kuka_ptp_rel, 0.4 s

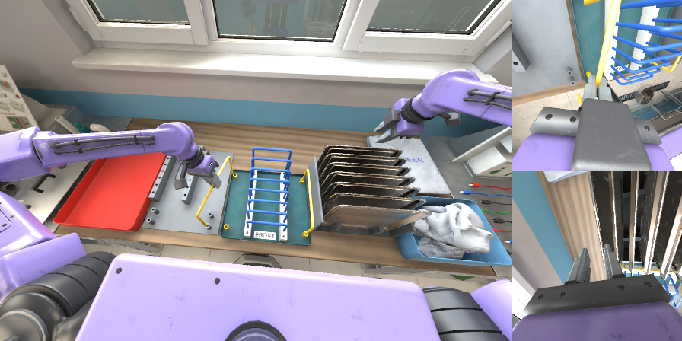R joints 154 53 20 102 -49 -67 -46, 550 -371 1116, 31 0 -95, -95 0 -31, 28. L joints 122 63 49 128 -50 -69 57, 379 166 1012, -9 -33 -94, -23 -91 34, 8. Torso joints 828. Base. Head 5 58. Camera 119 6 1530, 53 5 -85, 9 -100 0

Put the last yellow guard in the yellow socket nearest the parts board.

L: PTP_REL {A1 1.18, A2 -4.54, A3 -0.96, A4 -0.24, A5 -4.09, A6 5.88, A7 11.30}
L: GRIP(0.0)
